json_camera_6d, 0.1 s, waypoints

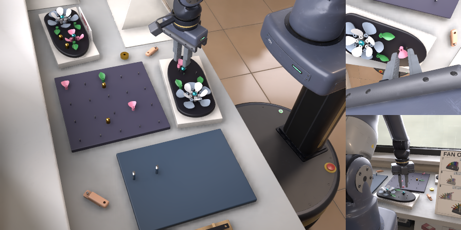R 24 -149 1067, -5 61 79, -74 -55 38, 20. Base. Camera 815, 7 -63 -77
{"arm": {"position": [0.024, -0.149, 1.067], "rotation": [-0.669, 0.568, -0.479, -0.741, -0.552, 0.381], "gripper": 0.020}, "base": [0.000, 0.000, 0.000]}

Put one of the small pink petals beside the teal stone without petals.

{"arm": {"position": [0.035, -0.159, 1.075], "rotation": [-0.709, 0.541, -0.452, -0.704, -0.584, 0.406], "gripper": 0.000}, "base": [0.000, 0.001, 0.000]}
